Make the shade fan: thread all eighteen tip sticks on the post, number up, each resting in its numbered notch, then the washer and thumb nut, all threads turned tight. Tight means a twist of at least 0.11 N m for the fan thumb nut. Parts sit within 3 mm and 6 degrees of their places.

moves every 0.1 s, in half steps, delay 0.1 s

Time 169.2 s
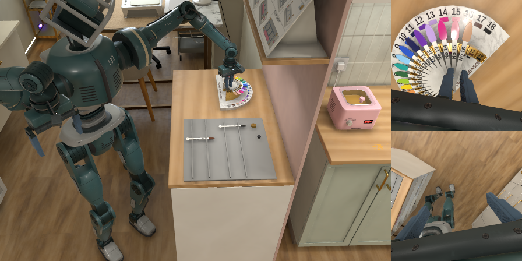C543 R409671425500600500431500427110e337633441 L546777637500600501411500455015e491672634

L478468458500484500500
L466472438500476500500
L460480423500472500500
L455488413500468500500
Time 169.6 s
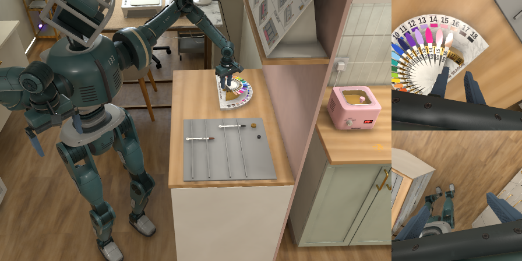C543 R408671425500600500431500427110e337633441 L540772625500600501419501441030e489663634

L453494409500466500500
L453498409500466502500
L453500409500464502500
L453500409500464500500
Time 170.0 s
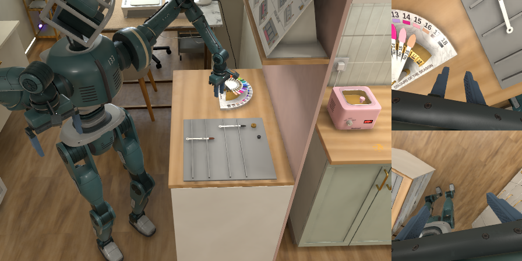C543 R408671425500600500431500427110e337633441 L530771604500600501437501423030e490658630

L453502409498466500500
L453504409498466500500
L453506409500464500500
L453508411500464500500
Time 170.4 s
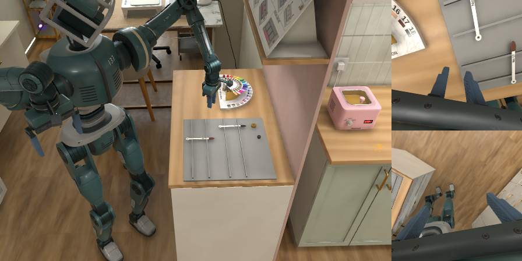C543 R408671425500600500431500427110e337633441 L519771584500600501458501409030e494662629

L453514411498466502500
L453520409498466502500
L455526411500466500500
L456530417500466500500
